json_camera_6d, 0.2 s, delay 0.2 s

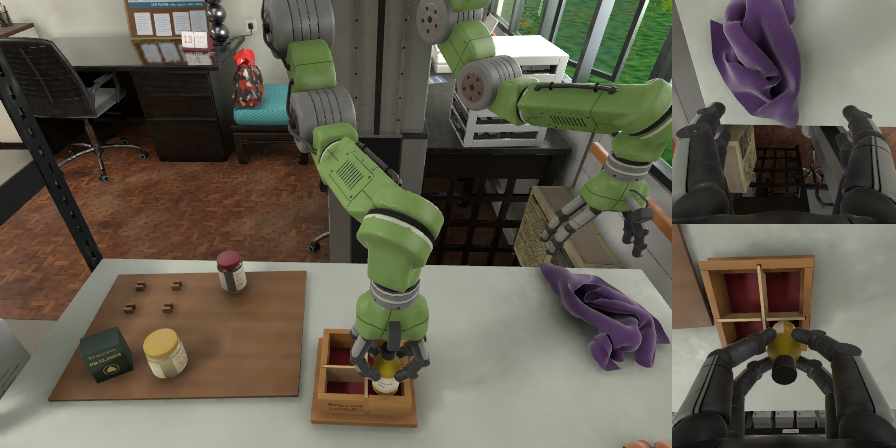R 75 203 615, 2 79 62, 100 2 -5, 15, tips 19 -15 146, 18 16 146, -18 17 146, -18 -17 146. L 467 35 770, 2 79 61, -100 -2 6, 126, tips 18 74 147, 18 -74 147, -18 -74 147, -18 74 147. Base. Camera 645, -2 -79 -61
{"right": {"position": [0.075, 0.203, 0.615], "rotation": [0.052, -0.618, 0.785, 0.998, 0.016, -0.053], "gripper": 0.015, "thumb": [0.019, -0.015, 0.146], "index": [0.018, 0.016, 0.146], "middle": [-0.018, 0.017, 0.146], "ring": [-0.018, -0.017, 0.146]}, "left": {"position": [0.467, 0.035, 0.770], "rotation": [-0.059, 0.614, -0.787, -0.998, -0.020, 0.060], "gripper": 0.126, "thumb": [0.018, 0.074, 0.147], "index": [0.018, -0.074, 0.147], "middle": [-0.018, -0.074, 0.147], "ring": [-0.018, 0.074, 0.147]}, "base": [0.000, 0.000, 0.000]}

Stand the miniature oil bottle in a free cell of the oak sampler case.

{"right": {"position": [0.076, 0.224, 0.632], "rotation": [0.051, -0.616, 0.786, 0.998, 0.015, -0.054], "gripper": 0.000, "thumb": [0.018, 0.000, 0.139], "index": [0.018, -0.007, 0.136], "middle": [-0.018, -0.007, 0.135], "ring": [-0.018, 0.007, 0.135]}, "left": {"position": [0.467, 0.035, 0.770], "rotation": [-0.059, 0.614, -0.787, -0.998, -0.020, 0.060], "gripper": 0.126, "thumb": [0.018, 0.074, 0.147], "index": [0.018, -0.074, 0.147], "middle": [-0.018, -0.074, 0.147], "ring": [-0.018, 0.074, 0.147]}, "base": [0.000, 0.000, 0.000]}
